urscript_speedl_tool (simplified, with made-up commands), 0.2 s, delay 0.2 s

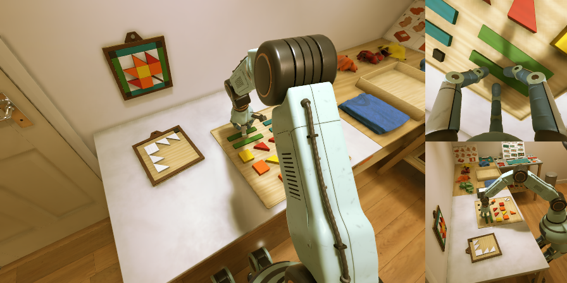R 140 627 597, 22 97 12, -85 25 -46, 30, tips 0 -23 146, 20 12 146, -20 12 146. Base. Camera 664, 0 77 64, 100 0 0

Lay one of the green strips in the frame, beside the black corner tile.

speedl(in_tool([0.000, 0.000, 0.000, 0.00, 0.00, 0.00]), a=5)
rq_move(224)
set_thumb([0.000, 0.007, 0.000])
set_index([-0.008, -0.007, -0.002])
set_middle([0.004, -0.002, 0.000])
set_base([0.000, 0.000, 0.00])
